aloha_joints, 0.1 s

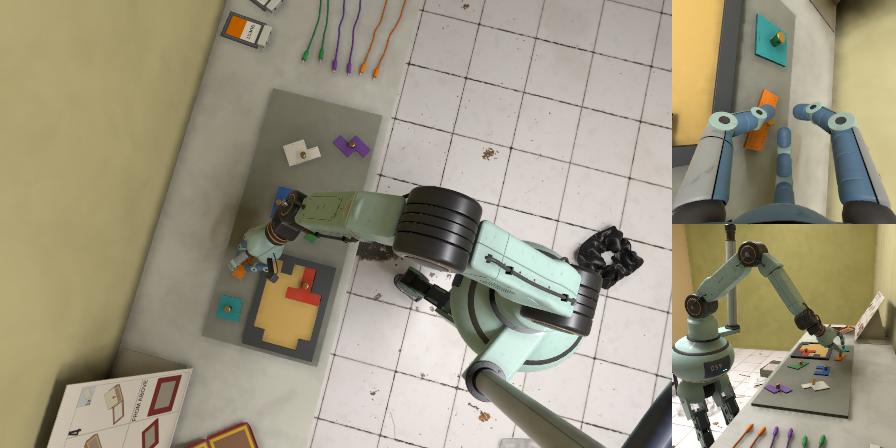R joints -23 43 98 -85 -35 103, 516 391 68, 21 75 -63, 92 8 39, 25, tips 0 -20 146, 18 10 147, -18 11 147. Torso joints 286. Camera 342 231 1023, 7 -7 -100, -75 -66 0
[-0.396, 0.743, 1.713, -1.490, -0.619, 1.795, 0.18, 0.000, -0.020, 0.146, 0.018, 0.010, 0.147, -0.018, 0.011, 0.147, 0.286]

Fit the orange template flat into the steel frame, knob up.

[-0.392, 0.758, 1.701, -1.478, -0.631, 1.777, 0.18, 0.000, -0.021, 0.147, 0.019, 0.011, 0.146, -0.018, 0.011, 0.147, 0.286]
